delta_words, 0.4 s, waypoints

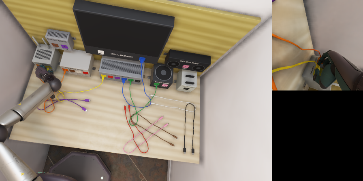R -453 1100 486, 3 69 73, -100 -4 8, 3, tips 18 34 106, 18 59 108, 7 45 62, -10 43 55, -22 42 50. Base. Camera 1158, 10 94 32, 99 -11 0

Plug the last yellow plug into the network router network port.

R right 1 away 1 tipaway 0 close 3t502513493i503488493m500500500r500500501l500500500 B500500500
